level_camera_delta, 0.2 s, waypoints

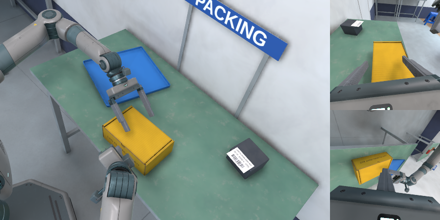R -62 831 495, -11 62 78, -62 -66 44, 0. L 5 914 687, 51 61 -61, -67 -18 -72, 128. Base. Camera 1827, 9 77 63, 99 -12 0

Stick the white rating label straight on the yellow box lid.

R500501501 L487464516505500496500 B500500500
